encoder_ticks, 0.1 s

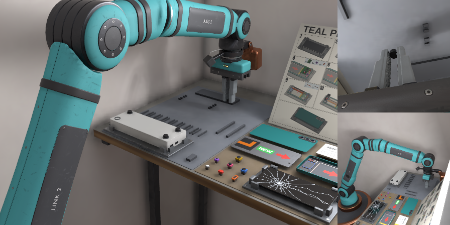R joints 31 25 79 0 76 5, 780 -427 847, 0 0 -100, 58 81 0, 11. Camera -405 -367 1337, 90 10 -41, 10 -100 -2
2397,2328,2947,2048,2917,2103,11

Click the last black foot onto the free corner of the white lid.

2374,2276,2978,2048,2938,2125,0
